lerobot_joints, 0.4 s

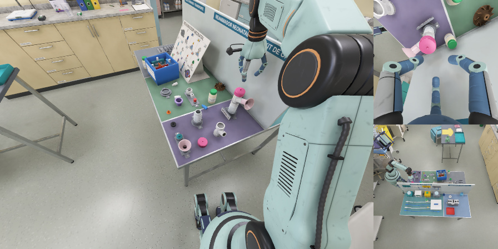R joints 6 25 57 -10 86 34, 558 -101 257, 1 -19 -98, 78 -62 13, 58, tips 0 -37 147, 32 19 147, -32 19 147. Torso joints 174. Base. Head -3 55. Camera 51 206 593, 57 -3 -82, -5 -100 0
{"j1.pos": 5.7, "j2.pos": 24.6, "j3.pos": 57.2, "j4.pos": -9.9, "j5.pos": 85.6, "j6.pos": 34.1, "grip.pos": 41, "thumb_x.pos": 0.0, "thumb_y.pos": -36.5, "thumb_z.pos": 146.9, "index_x.pos": 32.0, "index_y.pos": 18.7, "index_z.pos": 146.8, "middle_x.pos": -31.8, "middle_y.pos": 18.7, "middle_z.pos": 146.8, "t1.pos": 173.8, "forward.pos": 0.0, "left.pos": 0.0, "turn_left.pos": 0.0, "pan.pos": -2.9, "tilt.pos": 54.9}

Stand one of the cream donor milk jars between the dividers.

{"j1.pos": 4.1, "j2.pos": 39.2, "j3.pos": 41.0, "j4.pos": -11.9, "j5.pos": 84.2, "j6.pos": 60.9, "grip.pos": 40, "thumb_x.pos": 0.0, "thumb_y.pos": -36.6, "thumb_z.pos": 146.9, "index_x.pos": 32.0, "index_y.pos": 18.8, "index_z.pos": 146.8, "middle_x.pos": -31.8, "middle_y.pos": 18.9, "middle_z.pos": 146.8, "t1.pos": 173.8, "forward.pos": -0.2, "left.pos": 0.2, "turn_left.pos": 0.0, "pan.pos": -2.9, "tilt.pos": 54.9}
